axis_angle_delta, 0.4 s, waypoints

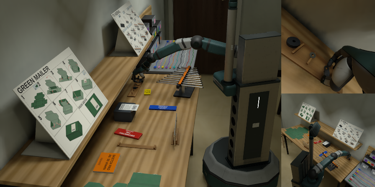R 394 699 3, 0 0 -100, 45 89 0, 4, tips 18 33 106, 19 60 107, 6 44 68. Base. Camera -1791 971 1025, 88 -12 -45, -16 -98 -7

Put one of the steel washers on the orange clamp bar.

position: -0.8 -0.8 3.1; rotation: -0.95 0.16 0.26 0.2; gripper: 0.1; thumb: 0.0 0.2 -0.1; index: 0.1 -0.3 -0.1; middle: 0.0 0.1 -0.4
base: 0.0 0.0 0.0
